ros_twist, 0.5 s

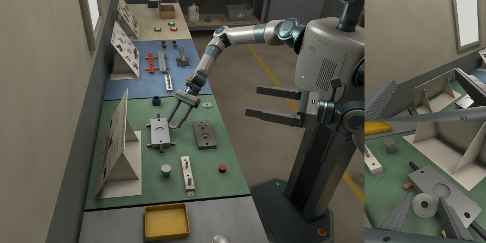R 627 -344 918, 70 36 -62, 47 -88 1, 57. L 585 185 1363, 66 -74 -7, -75 -66 -5, 128. Base. Camera 1071 744 1829, -33 -72 -61, -91 41 0

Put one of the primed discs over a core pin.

right_twist: {linear: {x: -0.164, y: 0.160, z: -0.001}, angular: {x: 0.00, y: 0.00, z: 0.47}}
right_gripper: {position: 0.047}
left_twist: {linear: {x: 0.000, y: 0.000, z: 0.000}, angular: {x: 0.00, y: 0.00, z: 0.00}}
left_gripper: {position: 0.128}
cmd_vel: {linear: {x: 0.000, y: 0.000}, angular: {z: 0.000}}
